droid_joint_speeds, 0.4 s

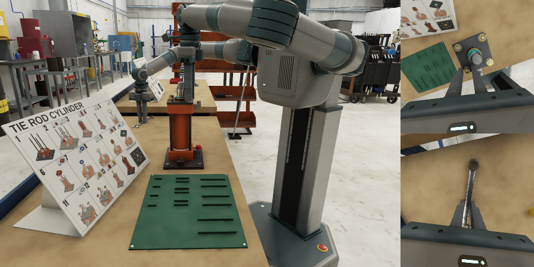R joints 103 81 -124 93 -89 68 -29, 485 -628 9, 0 0 -100, -65 76 0, 17. L joints 101 11 -84 102 -78 95 -131, 511 -47 251, 0 0 -100, -68 -73 0, 25. Torso joints 637. Base. Camera 962 745 430, -50 -80 -33, -85 53 1

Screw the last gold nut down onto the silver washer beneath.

[0.00, 0.00, 0.00, 0.00, 0.00, 0.00, 0.00, 1.00, 0.19, 0.01, -0.22, 0.01, 0.12, -0.21, 2.11, 0.80, -0.001, 0.000, 0.000, 0.000]
